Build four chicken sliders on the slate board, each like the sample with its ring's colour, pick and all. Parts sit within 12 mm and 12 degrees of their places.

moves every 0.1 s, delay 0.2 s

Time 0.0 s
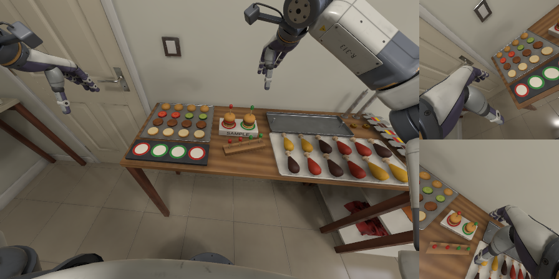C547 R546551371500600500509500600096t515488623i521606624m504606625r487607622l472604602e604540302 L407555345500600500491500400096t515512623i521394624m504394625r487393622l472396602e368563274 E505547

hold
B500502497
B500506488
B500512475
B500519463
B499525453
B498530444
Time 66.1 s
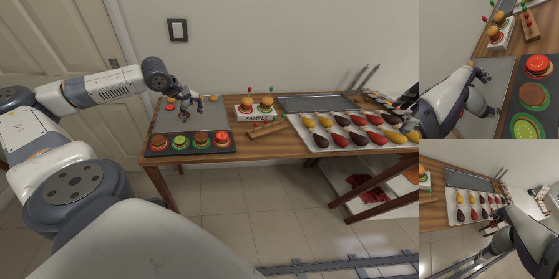C547 R616551321500600500561500579096t515488623i521606624m504606625r487607622l472604602e628540232 L482591372500600500434500425072t515497625i524410625m507410625r490461565l479461559e391550320 E538547

L476524547
L480524540
L484522533
L490517521
L494513512
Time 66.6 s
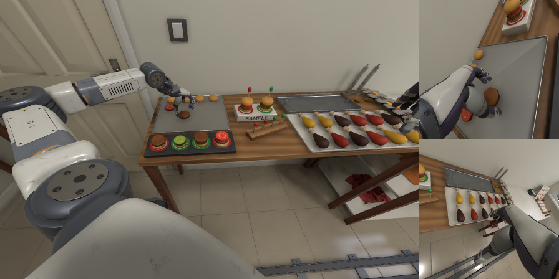C547 R616551321500600500561500579096t515488623i521606624m504606625r487607622l472604602e628540231 L469603398500600500434500425072t515497625i524410625m507410625r490460566l479461560e393551323 E538547

L497507504
hold
L500500500
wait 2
L501507500t500496500i500505500m500505500
L501514500
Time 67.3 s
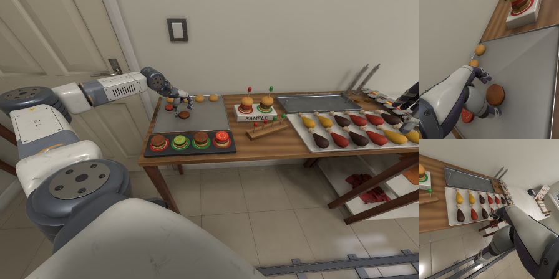C547 R616551321500600500561500579096t515488623i521606624m504606625r487607622l472604602e628540232 L467607403500600500434500425072t515497625i524410625m507410625r490460566l479461560e395552325 E538547

L500515500i500505500m500505500
L500509501t500496500i500505500m500505500
L500504501i500505500m500505500
Lt500496500i500505500m500505500
Lt500497500i500505500m500505500
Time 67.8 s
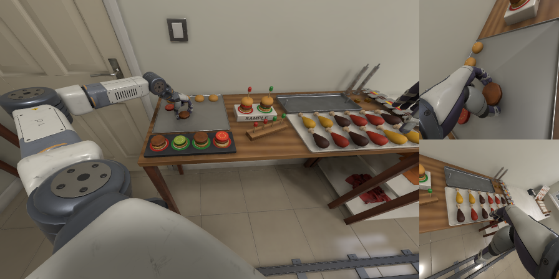C547 R616551321500600500561500579096t515488623i521606624m504606625r487607622l472604602e628540232 L467612403500600500434500425061t515492625i524417625m506416625r490460566l479461560e395553325 E538547

Lt500496500i500505500m500505500
Lt500501500i500505500m500501500
Lt500499500i500501500m500501500
Lt500494500i499501500m500502500r500500498l500500498
L500497499t501492500r500500497
L500491498i500502500m500503500l501500497
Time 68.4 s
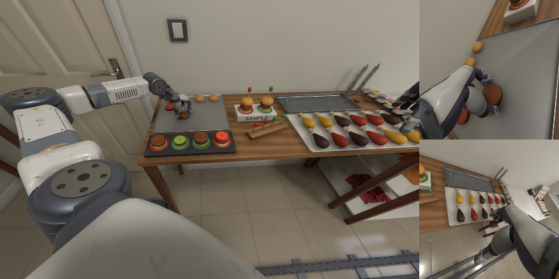C547 R616551321500600500561500579096t515488623i521606624m504606625r487607622l472604602e628540232 L467613403500600500434500425054t515491625i524423625m506421625r490460566l479461560e395553325 E538547

L501484490i500503500m500504499r500500497
L502479476i500504500r500500497l501499498
L502479461l500500498
L502480449
L503484444t500494499r500499498l500499498
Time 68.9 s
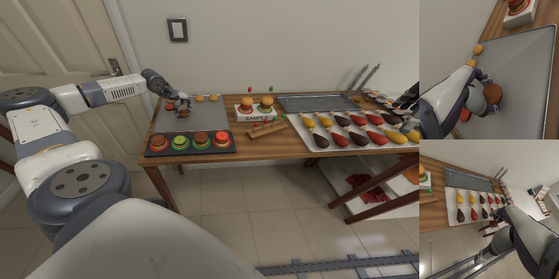C547 R616551321500600500561500579096t515488623i521606624m504606625r487607622l472604602e628540231 L467607398500600500434500425052t515489625i524422626m507422625r490460562l479461556e393551322 E538547

L504487441
L504492440
L504494441e486493470
L503498446
L503504455
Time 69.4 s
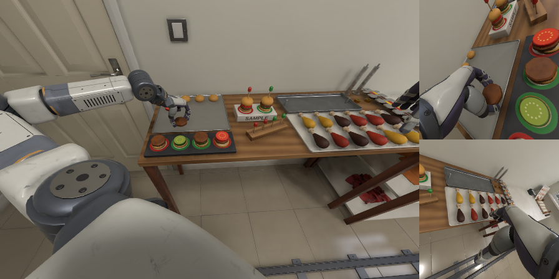C547 R616551321500600500561500579096t515488623i521606624m504606625r487607622l472604602e628540232 L469600372500600501435501424051t515488624i524423626m507422625r490459559l479459554e384545308 E538547

L502509468
L501512484
L500511495
hold
hold
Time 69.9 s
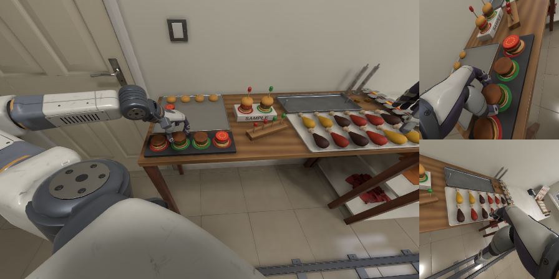C547 R616551321500600500561500579096t515488623i521606624m504606625r487607622l472604602e628540232 L470602352500600501434500424051t515488624i524423626m507422625r490459559l479459554e380543298 E538547

hold
Lt500498500i500501500m500501500
L500500501t500501500i500501500m500501500
L500499501t500502500i500498500m500498500
L500497500t500504500i500495500m500495500
L500492500t500508500i500488500m500489500r500500502l500501501
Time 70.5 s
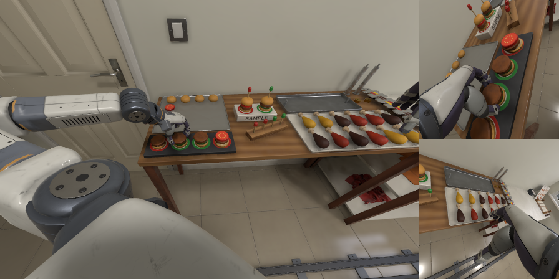C547 R616551321500600500561500579096t515488623i521606624m504606625r487607622l472604602e628540232 L470603352500600500434500425052t515489624i524423626m507422625r490459559l479459554e380543298 E538547

L500486502t500507500i500490500m500491500
L496480512t500503500l500501502
L491478524t500499500r500500502
L486483539l500500502
L483492549r500500502e505507515
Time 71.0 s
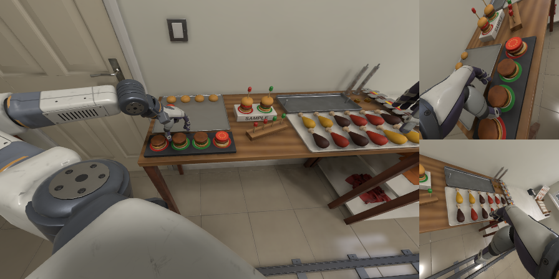C547 R616551321500600500561500579096t515488623i521606624m504606625r487607622l472604602e628540232 L470598354500600500434500424070t515496624i524411626m507412625r490459561l478460555e380543298 E538547

L480500555r500500502l500500502
L479505556i500501500
L479508556r500500502l500500502
L480511555
L480513554r500500502
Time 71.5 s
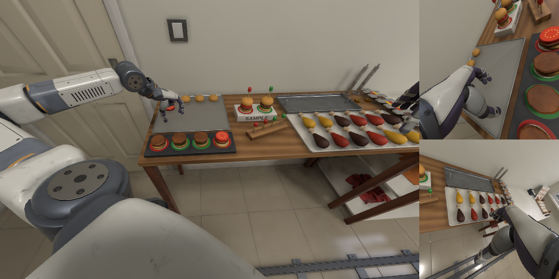C547 R616551321500600500561500579096t515488623i521606624m504606625r487607622l472604602e628540232 L460595380500600500434500425068t515495624i524411626m507412625r490459564l478460558e382545305 E538547

L480514554l501501501
L480515554
L481517552
L484517544
L487516535
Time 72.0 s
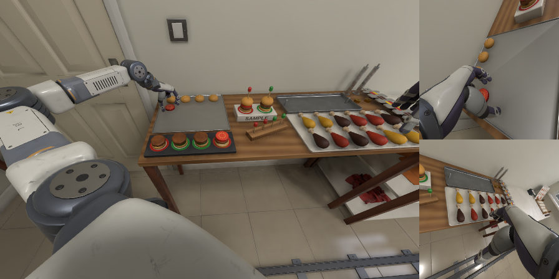C547 R616551321500600500561500579096t515488623i521606624m504606625r487607622l472604602e628540232 L451601404500600500434500425068t515495624i524412626m507412625r491459566l479461559e390549318 E538547

L491513523
L494511514
L498506506
hold
L500500500
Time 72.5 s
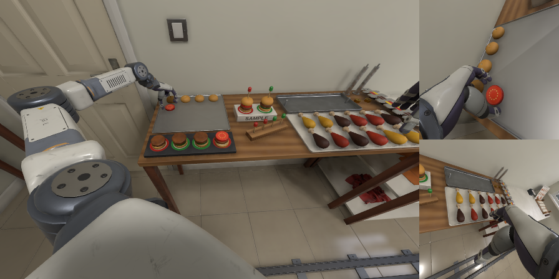C547 R616551321500600500561500579096t515488623i521606624m504606625r487607622l472604602e628540232 L445609420500600500434500425068t515495624i524412626m507412625r491459566l479461560e397553328 E538547

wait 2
L499506500t500495500i500503500m500505500
L499511500
L499511500t500495500i500503500m500505500
L500507500t500495500i500504500m500505500
L500504500t500495500m500505500
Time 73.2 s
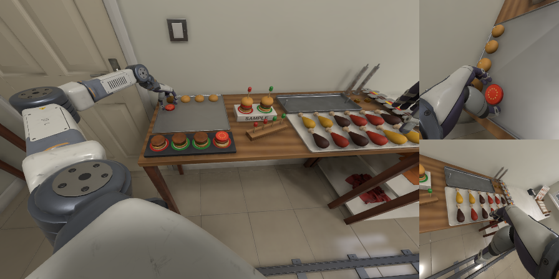C547 R616551321500600500561500579096t515488623i521606624m504606625r487607622l472604602e628540232 L445611420500600500434500425062t515492624i524414626m507415625r491459566l479461560e398554328 E538547

Li500504500m500505500
Lt500496500i500504500m500505500
Lt500496500i500504500m500502500
Lt500501500i500505500m500499500
Li500505500m500499500
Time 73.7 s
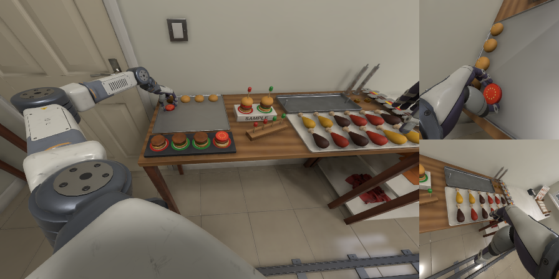C547 R616551321500600500561500579096t515488623i521606624m504606625r487607622l472604602e628540232 L445613420500600500434500425052t515487624i524419626m507421625r491459566l479461560e398554328 E538547

Li500506500
Lt500497500i500502500m500501500
L499500499t500492499i499502499m500503499r499500498l500499498
L499495497r500500497l500500497
L500491492i499504499m500503499
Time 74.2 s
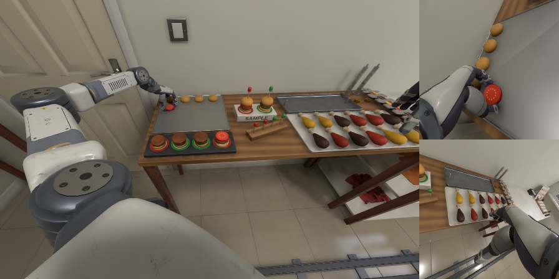C547 R616551321500600500561500579096t515488623i521606624m504606625r487607622l472604602e628540232 L445613420500600500434500425050t515487624i524423626m507421625r491459566l479461560e398554328 E538547

L501486480t501495500m500503500r500500497l500500498
L502486466r500500497l501499498
L502485454i500504500l501499498
L502486447t500495500r500499497l500499498e474487463
L502487445
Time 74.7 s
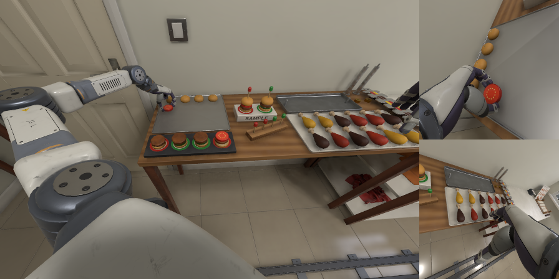C547 R616551321500600500561500579096t515488623i521606624m504606625r487607622l472604602e628540231 L445608413500600500434500424047t515485624i523423625m506422625r490460562l479461556e393551322 E538547

L502489445t500494500i500504500m500503500
L502490445
L503491444
L503491443
L502492445
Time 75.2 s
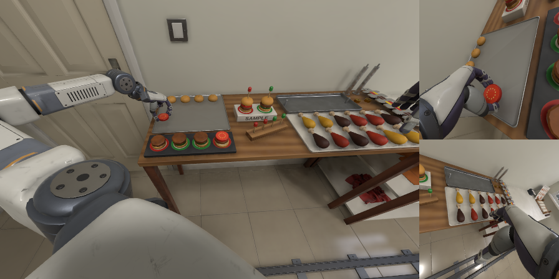C547 R616551321500600500561500579096t515488623i521606624m504606625r487607622l472604602e628540232 L446602383500600501435500424046t515484625i524424626m507424626r490459559l478460554e381544303 E538547

L502494445
L502497449e493493457
L502501457
L502505468
L501509483t500493499i500504499m500503499
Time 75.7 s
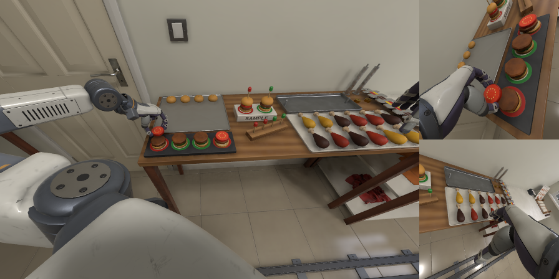C547 R616551321500600500561500579096t515488623i521606624m504606625r487607622l472604602e628540232 L447599356500600501435501424045t515484625i524425626m507424626r490459559l478460554e376537281 E538547

L500510494
L500507500
L500503500
hold
hold
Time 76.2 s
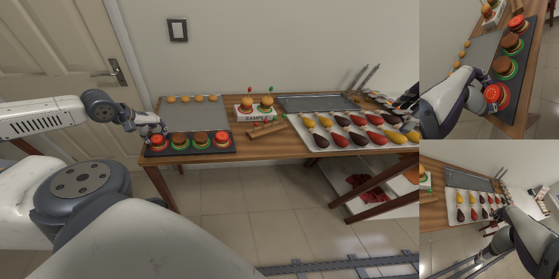C547 R616551321500600500561500579096t515488623i521606624m504606625r487607622l472604602e628540232 L448602350500600500434500425043t515483624i524425625m507425625r490459559l478460554e376536274 E538547

hold
L500499501t501498500i500501500m500501500
Lt500501500i500499500m500499500
L500497500t500503500i500497500m500497500
L500493500t500505500i500495500m500495500
L500487503t500512500i500487500m500488500r500500502l500500502
L499484516t500512500i500487500m500488500r500500503l500501504
